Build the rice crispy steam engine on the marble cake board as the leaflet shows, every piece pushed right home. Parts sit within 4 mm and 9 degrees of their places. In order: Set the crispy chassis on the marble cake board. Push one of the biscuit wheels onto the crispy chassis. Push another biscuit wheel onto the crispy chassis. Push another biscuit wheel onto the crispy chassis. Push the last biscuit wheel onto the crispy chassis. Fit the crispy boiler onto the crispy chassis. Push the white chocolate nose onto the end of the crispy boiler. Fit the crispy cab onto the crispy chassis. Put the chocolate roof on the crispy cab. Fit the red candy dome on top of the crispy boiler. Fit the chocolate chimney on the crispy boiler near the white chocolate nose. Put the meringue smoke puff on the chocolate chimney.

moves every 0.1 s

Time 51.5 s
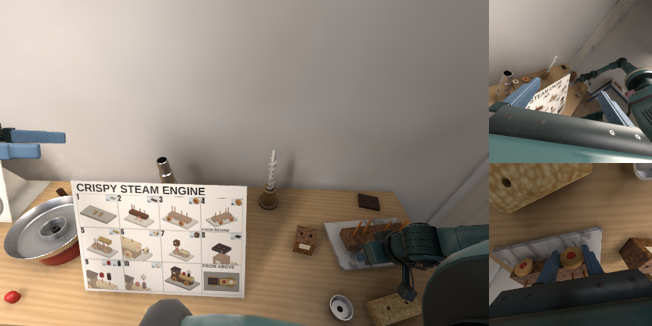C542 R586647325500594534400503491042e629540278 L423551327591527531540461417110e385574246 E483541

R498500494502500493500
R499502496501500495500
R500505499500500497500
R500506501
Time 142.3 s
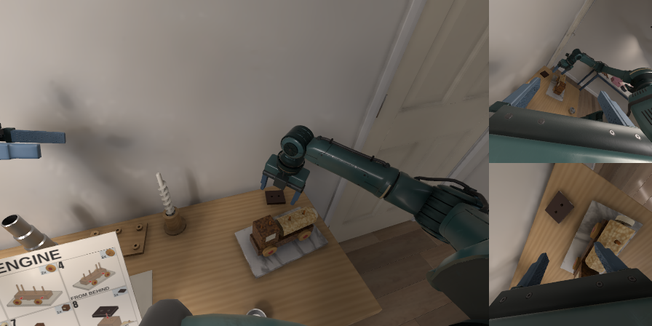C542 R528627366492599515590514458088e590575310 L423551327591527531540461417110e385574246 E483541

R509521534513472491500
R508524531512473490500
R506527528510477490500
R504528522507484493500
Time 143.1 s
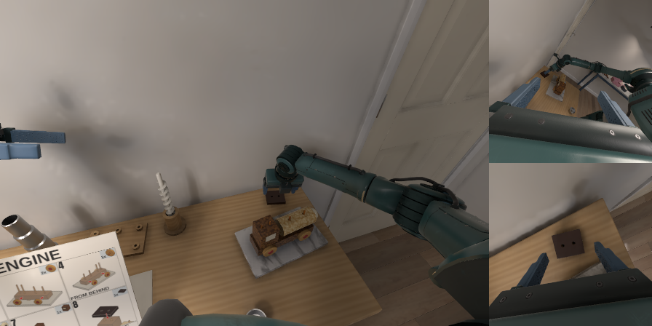C542 R532645384498595532600500506088e582577312 L423551327591527531540461417110e385574246 E483541

R499504501
R500502500
hold
hold
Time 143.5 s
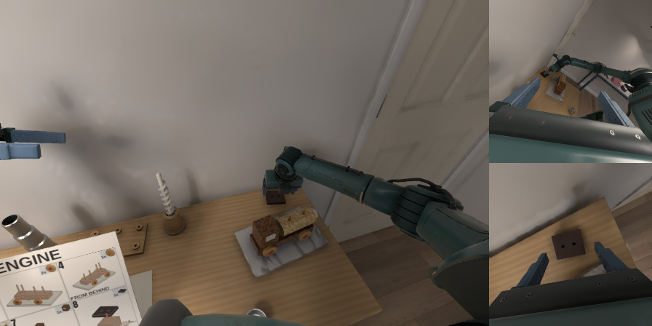C542 R532646384498595532600500506088e582578312 L423551327591527531540461417110e385574246 E483541

hold
hold
R498508502
R497516503500499501500
R497521504
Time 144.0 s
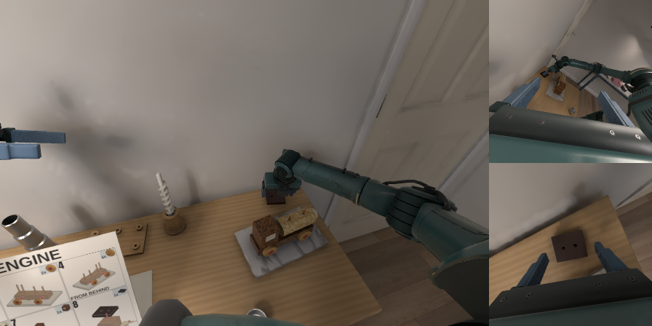C542 R531650385497595532600501507088e580579312 L423551327591527531540461417110e385574246 E483541

R498520505500499500500
R498516504
R499511503
R500506502
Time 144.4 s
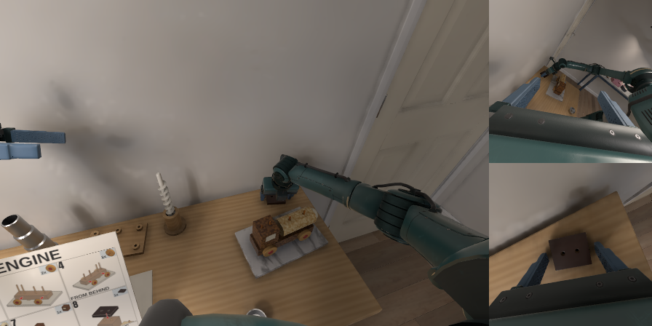C542 R530656387497595532600500508088e575581312 L423551327591527531540461417110e385574246 E483541

R500502501
hold
R500501500500500500494
hold
hold
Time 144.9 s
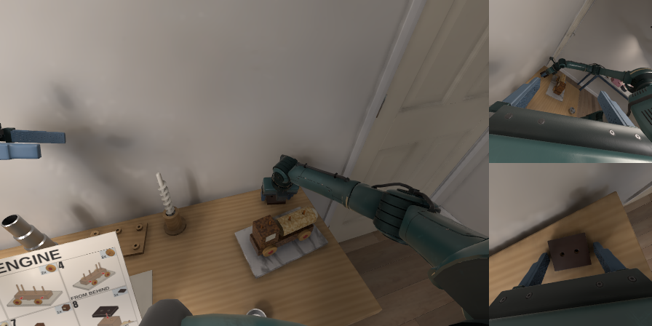C542 R530657387498595532600500507084e575581312 L423551327591527531540461417110e385574246 E483541

R498501500500500501494
hold
R498501500500499501494
hold
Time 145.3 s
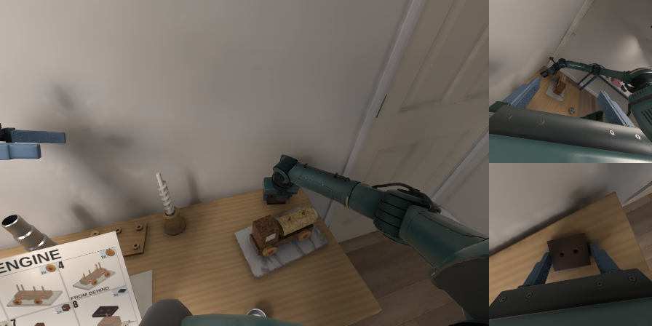C541 R531657387498595532600500507071e575581313 L423551327591527531540461417110e385574246 E483541

R498501500500500501494
hold
R499501500499500500494
hold
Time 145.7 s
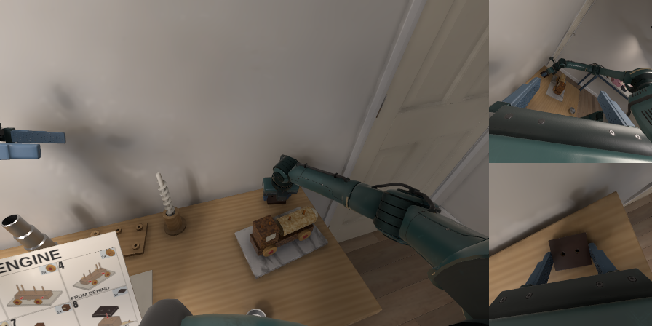C541 R530656387498595532600500508067e575581313 L423551327591527531540461417110e385574246 E483541

R500501500500500501494
R500501500
hold
hold
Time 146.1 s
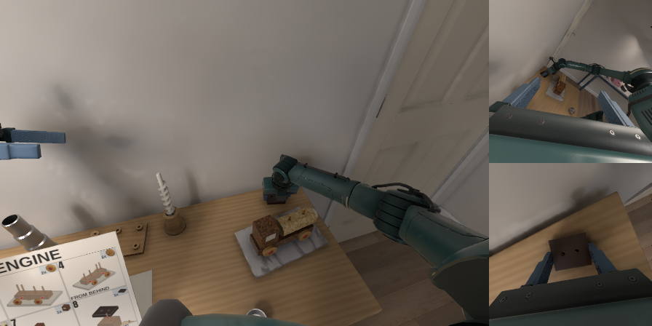C542 R530656387497595532600500508066e575581312 L423551327591527531540461417110e385574246 E483541

R500493500
R500484498
R499471495500498500500
R496463489500496500500
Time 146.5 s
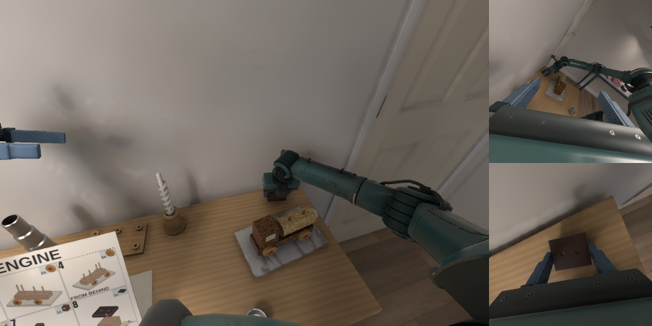C542 R530648385496595532600501509066e579579312 L423551327591527531540461417110e385574246 E483541

R494456482500494500500
R492455474499493500500
R490456467499492500500
R488459462499491499500
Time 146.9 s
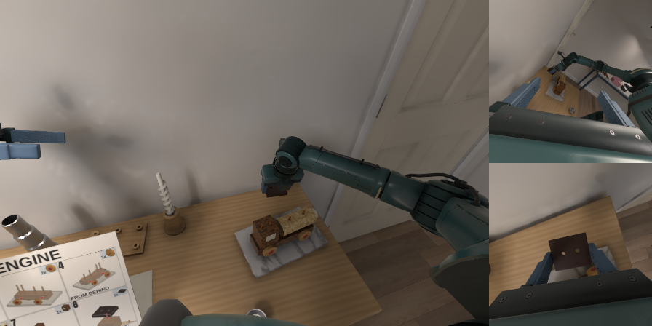C542 R526630373493595531598501520066e589574311 L423551327591527531540461417110e385574246 E483541

R487462459500491499500
R487465456500491500500
R486471454499491500500
R486476452499491500500
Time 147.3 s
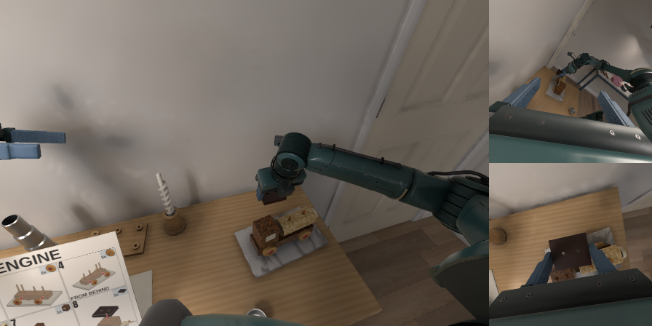C542 R521616355490595530595500532066e595570309 L423551327591527531540461417110e385574246 E483541

R486487454500491500500
R488499459500493500500
R492509471499495500500
R495515483499497500500
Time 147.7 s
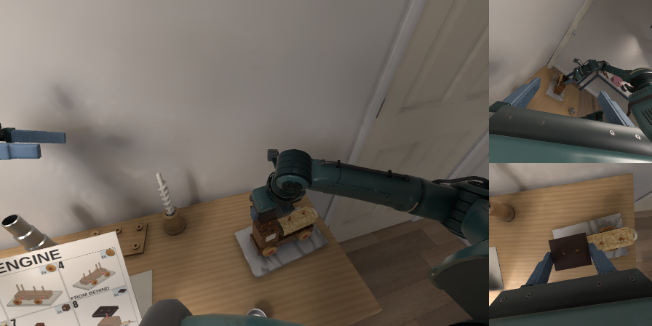C542 R517617340487595529591500541066e597571308 L423551327591527531540461417110e385574246 E483541

R497514492
R499510497
R500505499
R500502500
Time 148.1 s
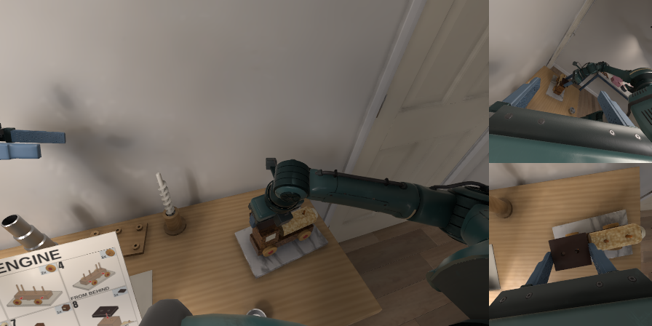C542 R516621338487595529591500542066e597573307 L423551327591527531540461417110e385574246 E483541

hold
hold
R500500500
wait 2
R500501500
R501503500501500500500
R501505500
R502506500501500501500
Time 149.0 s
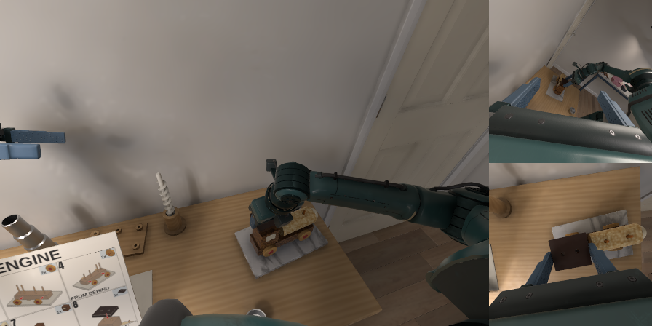C542 R516622338487595530591500542066e597573306 L423551327591527531540461417110e385574246 E483541

R502506500501500501500
R502506500
R501505500501500500500
R500505500
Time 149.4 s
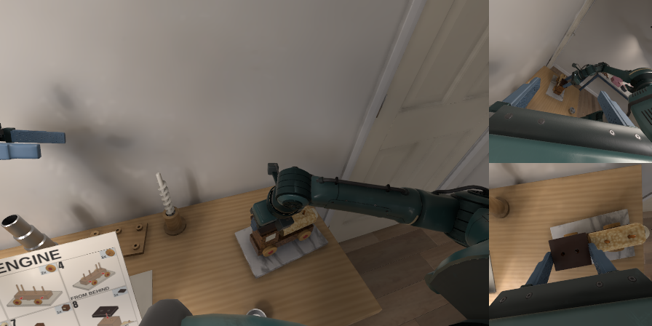C542 R517624338486594531591500542066e598574305 L423551327591527531540461417110e385574246 E483541

R500506500
R500506500
R500506500
R500506500
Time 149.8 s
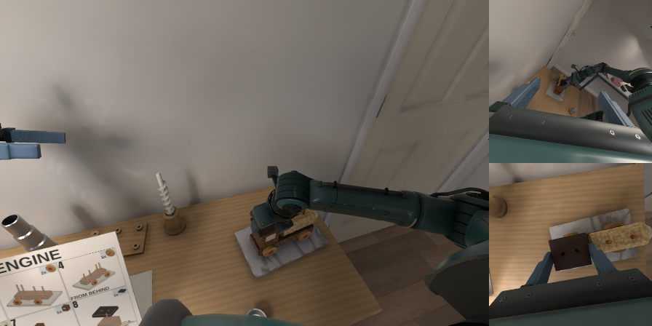C542 R517627339486594531591500542066e598574304 L423551327591527531540461417110e385574246 E483541

R500506500
R500506500
R500507500
R500500500
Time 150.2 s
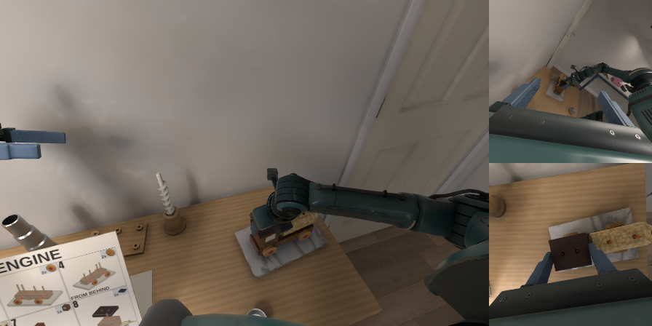C541 R517628339486594532591500542067e598575304 L423551327591527531540461417110e385574247 E483541

hold
hold
hold
hold
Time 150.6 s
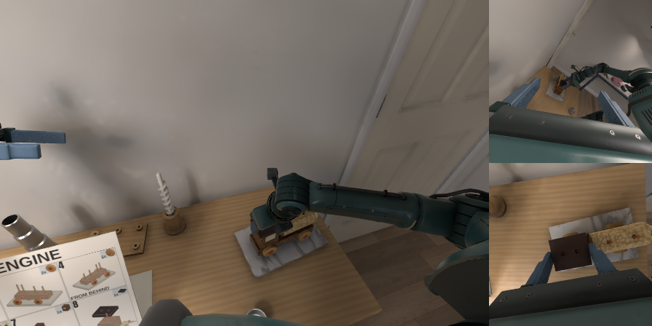C541 R517628339486594532591500542066e598575304 L423551327591527531540461417110e385574246 E483541

hold
R500500500500500500500
hold
hold
hold
R500500500
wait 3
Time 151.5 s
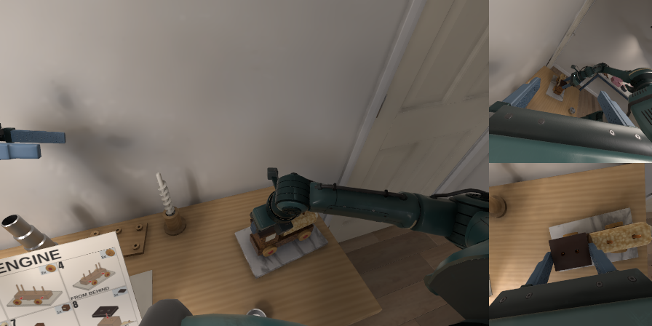C542 R517627338486594532591500542066e598575304 L423551327591527531540461417110e385574246 E483541

R500500500500500500513
hold
hold
hold
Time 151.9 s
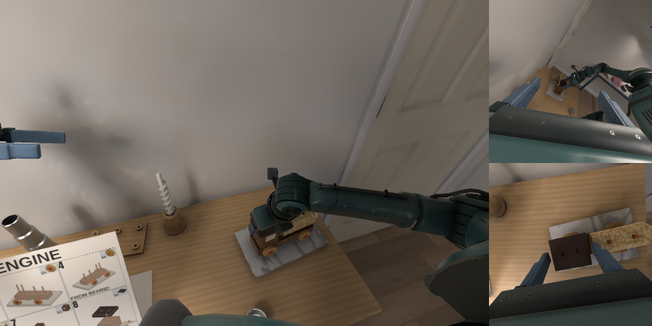C542 R517627338486594532591500542079e598575304 L423551327591527531540461417110e385574246 E483541

hold
R500492498
R501482496
R498469497500498500500
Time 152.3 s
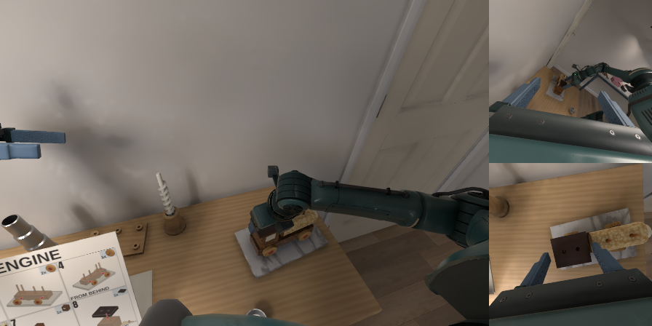C542 R517624338486594532591500542079e599573305 L423551327591527531540461417110e385574246 E483541

R491460498499496500494
R482454502499495500500
R474454507500494500500
R467457512500493500494
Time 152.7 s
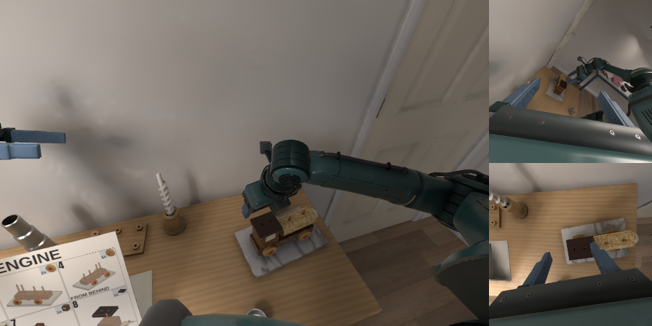C542 R510606338483594530588500548073e593569312 L423551327591527531540461417110e385574246 E483541

R461461515499493500500
R458465517499493500494
R456467519500493500500
R455471519501493500494
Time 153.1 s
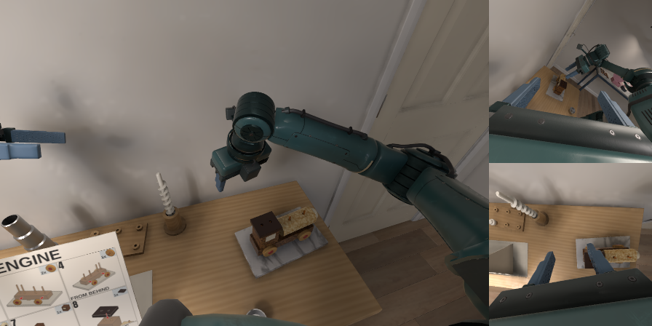C542 R493590345481594528582500557061e574564322 L423551327591527531540461417110e385574246 E483541

R455475518501494501500
R460480516500495501494
R467485513500497500500
R480491508500498500495
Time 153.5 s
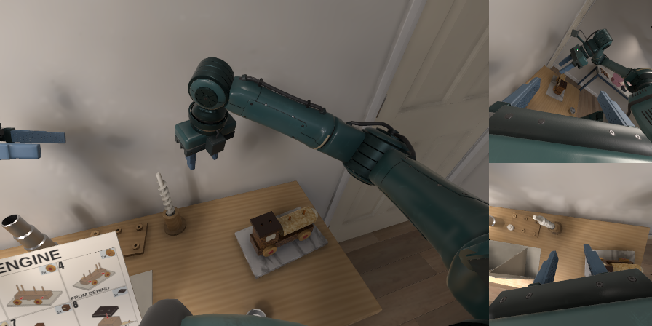C542 R476581352479594526578500563049e557557327 L423551327591527531540461417110e385574246 E483541

R493497503
R499500501501500501500
hold
hold
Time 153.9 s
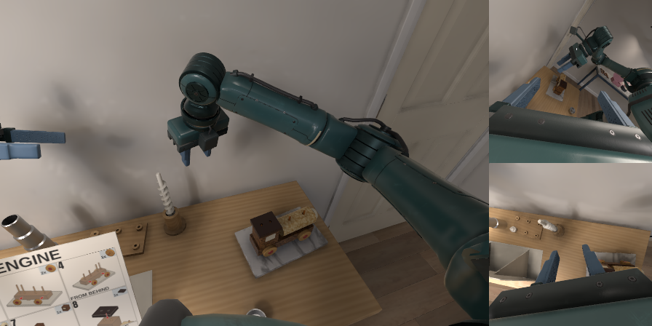C542 R474580353478594527578500563044e555556327 L423551327591527531540461417110e385574246 E483541

B500501500
B500503500
B500505500
B499507500
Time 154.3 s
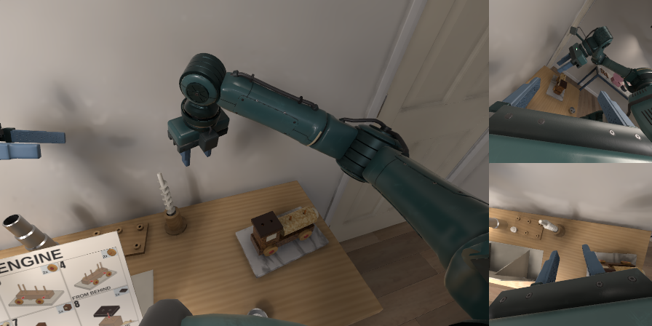C542 R474580353478594527578500563044e555557327 L423551327591527531540461417110e385574246 E483541

B499509500
B499512500
B500514500
B499516500
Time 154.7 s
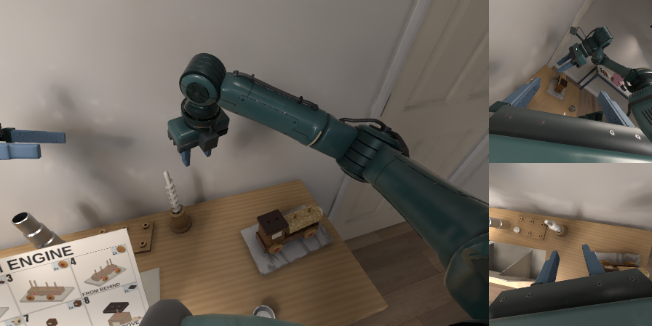C542 R474580353478594527578500563044e555557327 L423551327591527531540461417110e385574246 E483541

B499518500
B499520500
B499522500
B498524500
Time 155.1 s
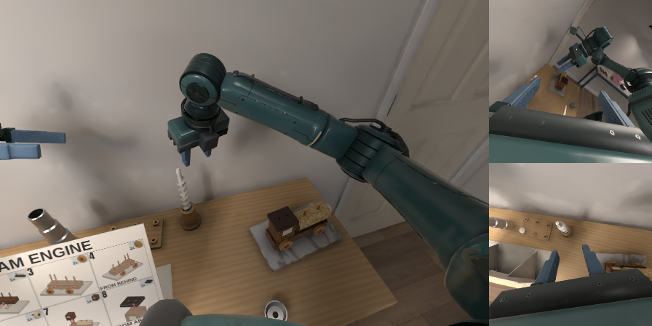C542 R474580353478594527578500563044e555557327 L423551327591527531540461417110e385574246 E483541

B498526500
B498528500
B498530500
B498531500
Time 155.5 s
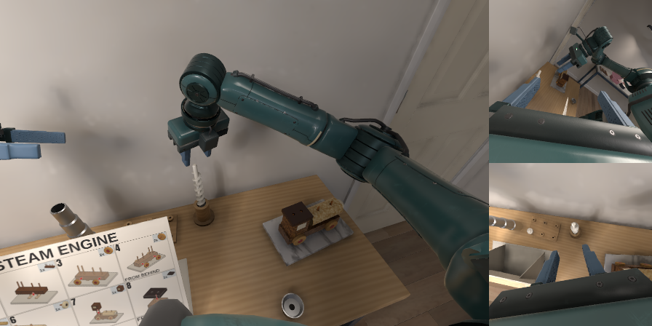C542 R474580353478594527578500563044e555557327 L423551327591527531540461417110e385574246 E483541

B498532500
B498534500
B498535500
B498536500
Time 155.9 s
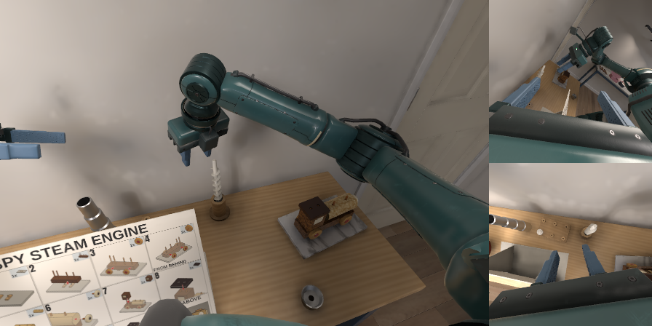C542 R474580353478594527578500563044e556557327 L423551327591527531540461417110e385574246 E483541

B498537501
B498538501
B497540500
B497541500
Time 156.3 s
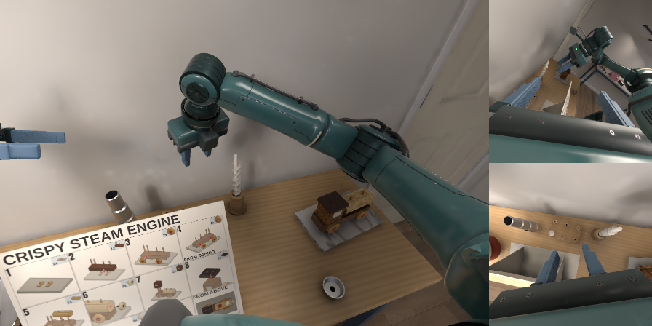C542 R474580353478594527578500563044e555557327 L423551327591527531540461417110e385574246 E483541

B497541500
B498541500
B498540500
B497541500
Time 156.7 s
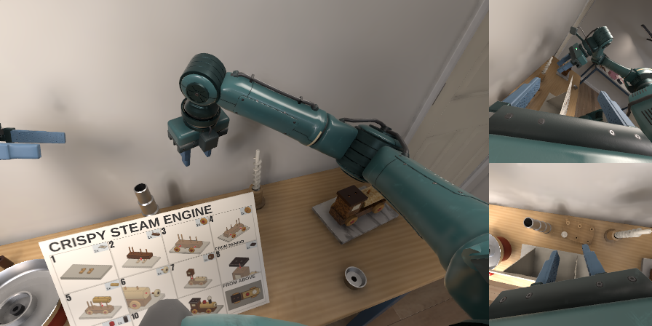C542 R474580353478594527578500563044e555557327 L423551327591527531540461417110e385574246 E483541

B497541500
B497542500
B498542500
B498542500
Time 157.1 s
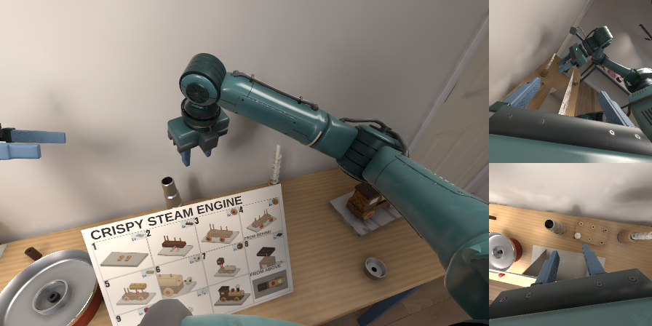C542 R474580353478594527578500563044e555557327 L423551327591527531540461417110e385574246 E483541

B498541500
B497540500
B497539500
B497539500
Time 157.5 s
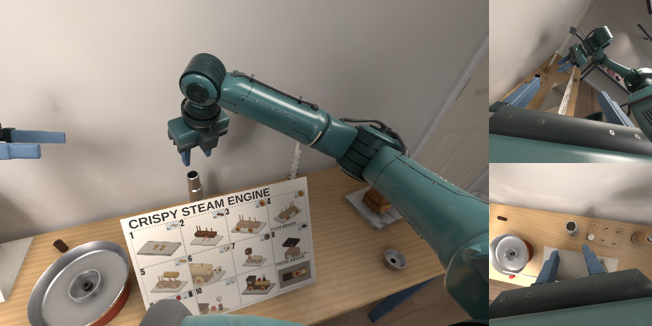C542 R474580353478594527578500563044e555557327 L423551327591527531540461417110e385574246 E483541

B498538500
B498536500
B498536500
B498535500
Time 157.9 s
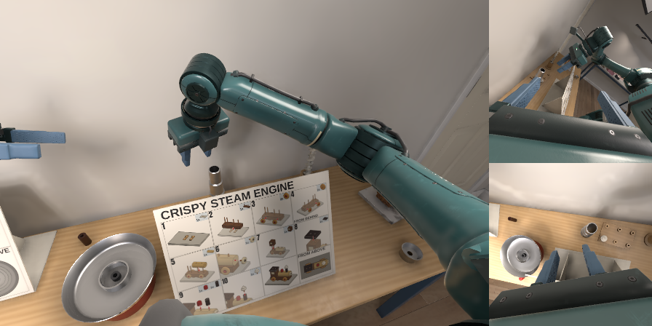C542 R474580353478594527578500563044e555557327 L423551327591527531540461417110e385574246 E483541

B498534501
B498531501
B498530500
B498529499
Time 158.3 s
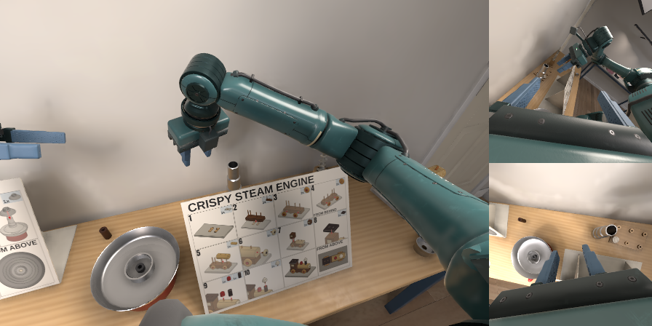C542 R474580353478594527578500563044e555557327 L423551327591527531540461417110e385574246 E483541

B498527500
B498525500
B499523500
B499521500
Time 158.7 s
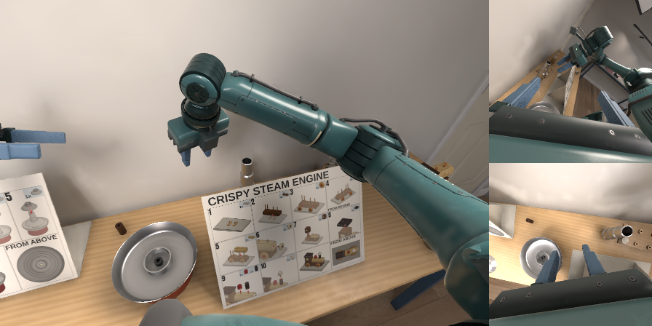C541 R474580353478594527578500563044e556557327 L423551327591527531540461417110e385574246 E483541

B499519500
B499517500
B499516500
B499513500
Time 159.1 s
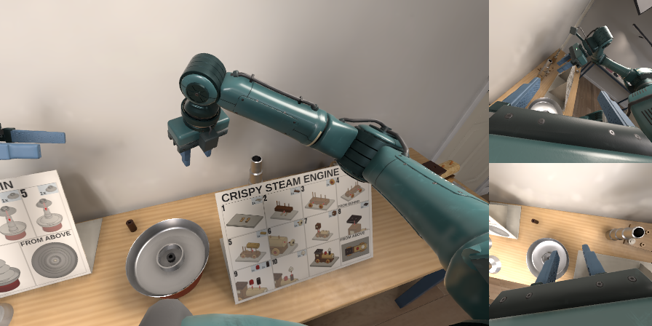C542 R474580353478594527578500563044e556557327 L423551327591527531540461417110e385574246 E483541

B499511500
B499508500
B500506500
B500504500
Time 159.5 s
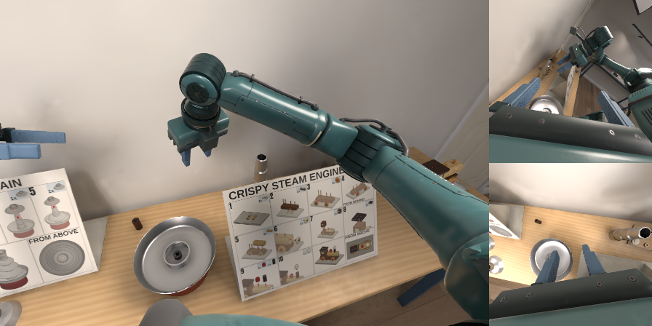C541 R474580353478594527578500563044e556557327 L423551327591527531540461417110e385574246 E483541

hold
hold
hold
hold
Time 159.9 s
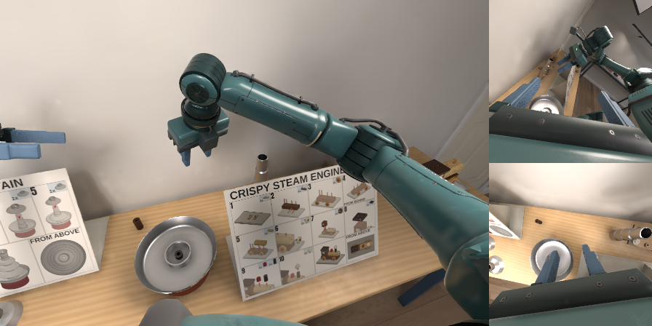C542 R474580353478594527578500563044e555557327 L423551327591527531540461417110e385574246 E483541

hold
E501500
E516500
E545500
E578500
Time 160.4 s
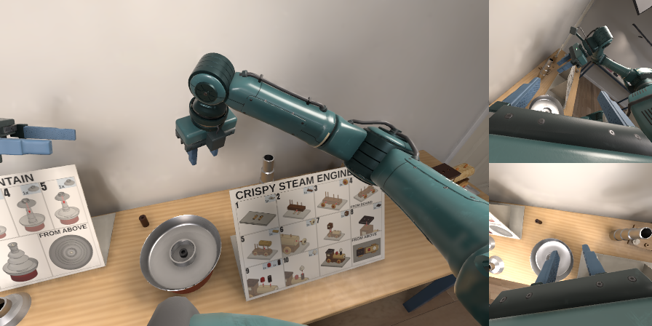C542 R482580354480594528581500558044e561557324 L429551332593527526535461415110e386574253 E486541

E602500
E608500
E594500
E562500
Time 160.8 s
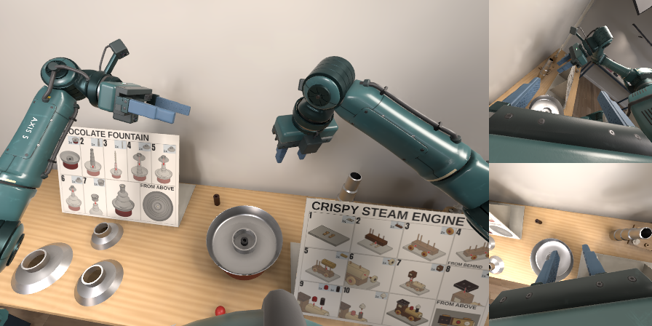C542 R535580352493594534598500519044e594557291 L477551353595527485497461408110e406574299 E511541

hold
hold
hold
hold
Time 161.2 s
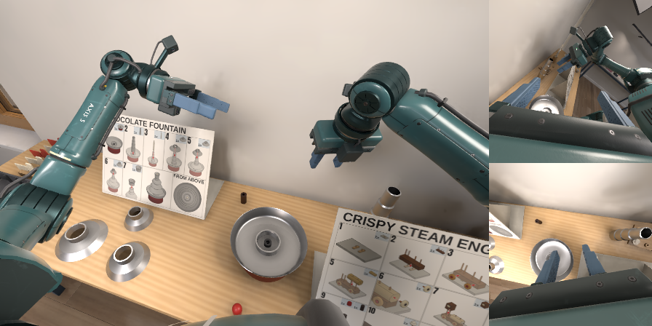C542 R548580347497594534600500508044e601557281 L491551355593527475487461409110e414574310 E517541

hold
hold
R493508491500498500500
R486517481500495500500
R479525471499491500500
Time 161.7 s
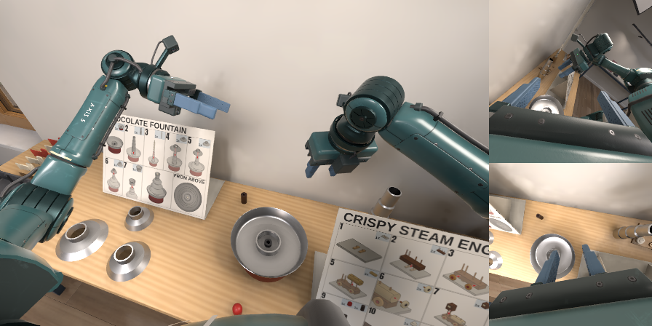C542 R544585342495594534599500513044e601559279 L491551355593527475487461409110e414574310 E517541

R475529465499488500500
R473532461499486500500
R472532460500485500500
R471532460500484500500
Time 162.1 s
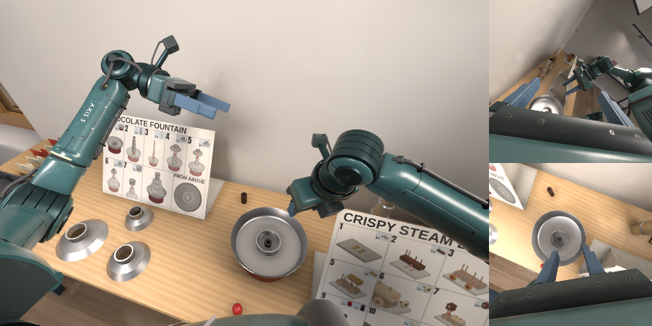C542 R533598326489594532594500534044e602567275 L491551355593527475487461409110e414574310 E517541

R471532459500484501500
R472533460500484501500
R472533461500484501500
R471535462500485501500
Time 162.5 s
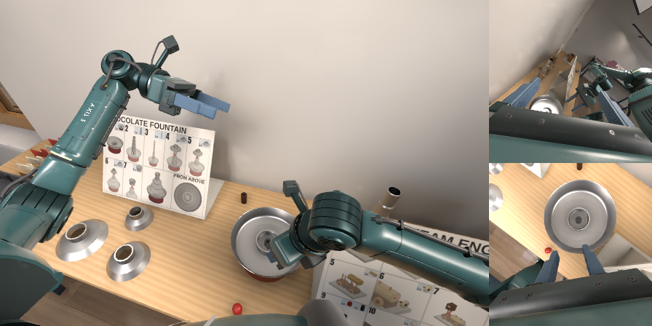C542 R520612309481594529584501555044e601575270 L491551355593527475487461409110e414574310 E517541

R472536464501485501500
R473538467502485501500e490522488
R474540470502485501500e489522487
R476541476501487501500
